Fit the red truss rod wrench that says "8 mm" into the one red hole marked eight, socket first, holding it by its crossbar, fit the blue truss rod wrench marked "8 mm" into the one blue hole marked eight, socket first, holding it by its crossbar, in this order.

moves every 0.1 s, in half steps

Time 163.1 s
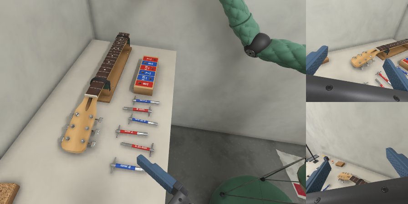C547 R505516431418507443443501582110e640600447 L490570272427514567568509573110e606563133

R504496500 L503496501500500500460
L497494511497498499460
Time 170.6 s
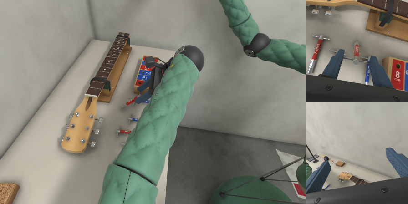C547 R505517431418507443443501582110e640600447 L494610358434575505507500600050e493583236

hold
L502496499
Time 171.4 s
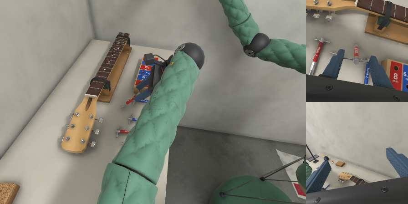C547 R505517431418507443443501582110e640600447 L494607358433575505507500600049e493582236

L503454512499504491500
L501456525496510481500
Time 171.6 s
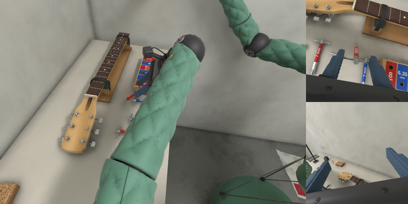C547 R505516431418507444443501582110e640600447 L494602359437578506509501600049e493581238

L500468535495514475500
L500480539492514472500
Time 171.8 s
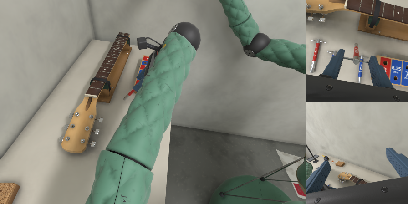C547 R505517431418507444443501582110e640600447 L494600364446584506515502599049e492580241

L500482539493514469500
L502482538494514471500
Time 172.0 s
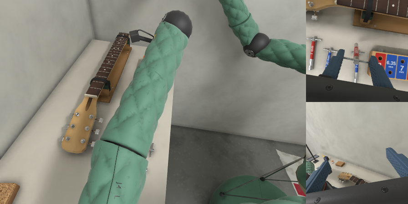C547 R505517431418507443443501582110e640600447 L494598368457590506520503598049e491580245

L502482538494514471500
L502482538494514471500
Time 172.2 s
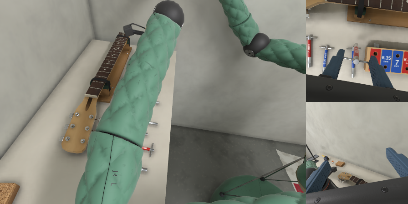C547 R505517431418507443443501582110e640600447 L494597372467594506526503597049e491580249

L500482539494516471500
L502482538492516472500e494488552
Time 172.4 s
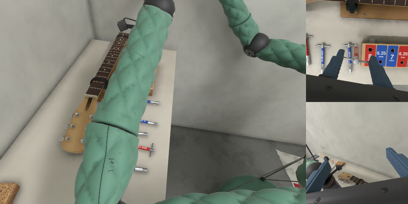C547 R505517431418507444443501582110e640600447 L494596376478597505532502595049e490580253

L503482536492514472500e495476550
L502480534494512474500e495478547
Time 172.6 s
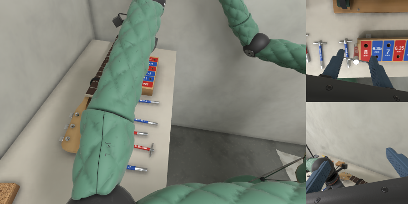C547 R505517431418507444443501582110e640600447 L494594380489599503537502593049e490576258

L501484525497510479500e498488539
L503488517498508485500e498492532
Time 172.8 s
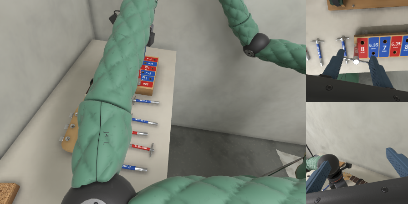C547 R505516431418507443443501582110e640600447 L493593383497600501540500591049e489575261

L502492508e500498519
Le499502514
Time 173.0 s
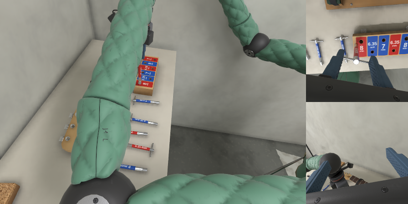C547 R505517431418507443443501582110e640600447 L493593384498600501541500591049e489574262

L503494501500500500500
hold
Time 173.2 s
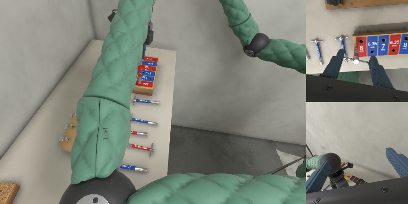C547 R505517431418507444443501582110e640600447 L494593384499600501541500591049e489573262

hold
hold
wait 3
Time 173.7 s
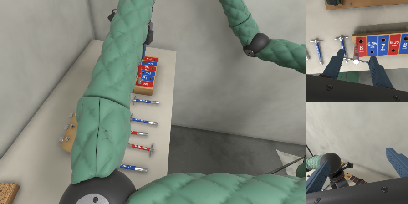C547 R505517431418507444443501582110e640600447 L493593384499600501541500591049e489573263

L505498509499500503500
L505502516500500504500
